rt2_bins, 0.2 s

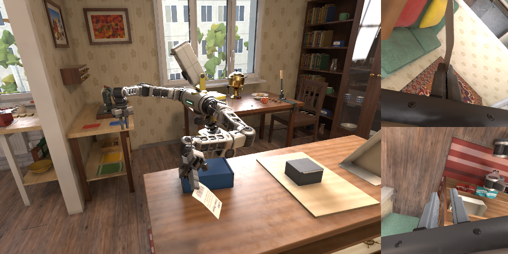R 528 -49 192, 0 0 -100, -96 -29 0, 20. L 452 684 200, 34 90 -26, -39 39 83, 0. Base. Camera 725 1210 636, -42 -83 -36, -88 46 -4

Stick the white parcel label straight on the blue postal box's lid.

0 128 128 128 128 128 128 209 159 91 128 126 127 93 254 128 128 128
